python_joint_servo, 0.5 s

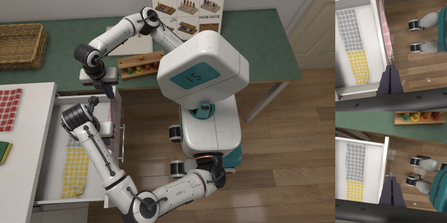R joints 132 21 -101 77 -52 104 -35, 444 -103 249, 0 0 -100, -100 -1 0, 2. L joints 128 22 -95 77 124 -107 -31, 444 104 248, 0 0 -100, -100 -1 0, 2. Torso joints 204. Base. Camera 198 315 1002, 0 -40 -92, -100 3 -2
right.servo_j([2.310, 0.371, -1.768, 1.340, -0.912, 1.807, -0.603])
right.gripper.move(0.002)
left.servo_j([2.243, 0.382, -1.661, 1.345, 2.157, -1.862, -0.536])
left.gripper.move(0.002)
torso.move(0.204)
base.move(0.000, 0.000, 0.000)

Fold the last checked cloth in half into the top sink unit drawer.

right.servo_j([2.313, 0.373, -1.767, 1.345, -0.912, 1.807, -0.601])
right.gripper.move(0.000)
left.servo_j([2.245, 0.384, -1.660, 1.349, 2.158, -1.862, -0.532])
left.gripper.move(0.000)
base.move(0.132, 0.000, 0.000)
